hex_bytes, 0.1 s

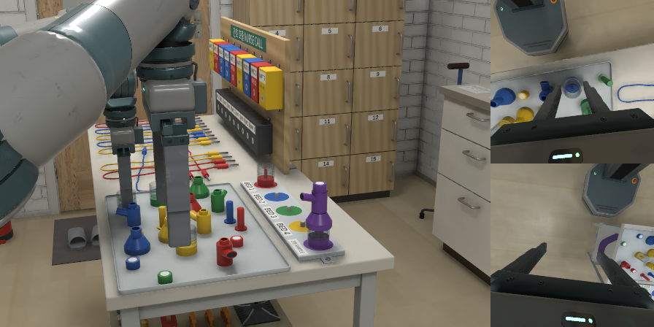R -92 289 694, 0 100 0, -23 0 97, 128. L -270 497 1287, 0 100 0, -23 0 97, 56. Base. Camera 540, 0 31 95, 100 1 0

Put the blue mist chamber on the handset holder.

8008008008008008000007FE8048078008008008FA800800800
